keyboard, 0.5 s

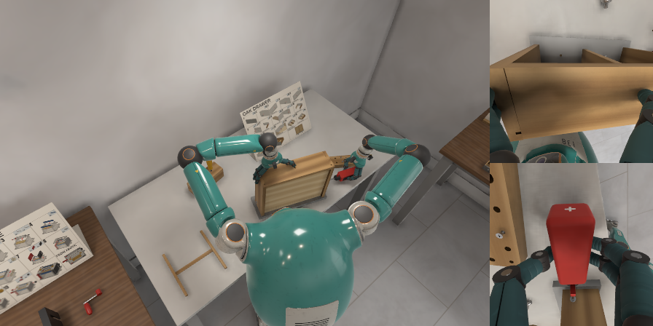R 518 1350 935, -22 97 -8, 34 0 -94, 35, tips 0 -26 145, 12 26 146, -12 26 146. L 114 1140 793, 17 98 6, 93 -18 31, 126, tips 0 92 134, 12 -90 136, -12 -89 136. Base. Camera 1403, -1 80 60, 100 2 0

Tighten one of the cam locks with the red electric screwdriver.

R> d18 f1 w5 x15 L> index 0 -1 -1 middle 0 -2 0
